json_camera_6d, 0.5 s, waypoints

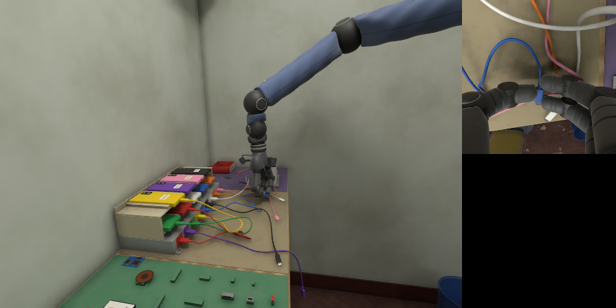R 128 161 899, 12 98 18, 50 -22 84, 3, tips 0 -14 158, 15 10 160, -15 14 160. Base. Camera 1200, -5 -97 -23
{"arm": {"position": [0.128, 0.161, 0.899], "rotation": [-0.856, 0.013, 0.516, 0.501, -0.219, 0.837], "gripper": 0.003, "thumb": [0.000, -0.014, 0.158], "index": [0.015, 0.010, 0.160], "middle": [-0.015, 0.014, 0.160]}, "base": [0.000, 0.000, 0.000]}

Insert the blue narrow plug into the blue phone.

{"arm": {"position": [0.127, 0.151, 0.897], "rotation": [-0.855, 0.022, 0.518, 0.501, -0.221, 0.837], "gripper": 0.000, "thumb": [0.000, -0.006, 0.155], "index": [0.015, 0.005, 0.157], "middle": [-0.015, 0.007, 0.157]}, "base": [0.000, 0.000, 0.000]}
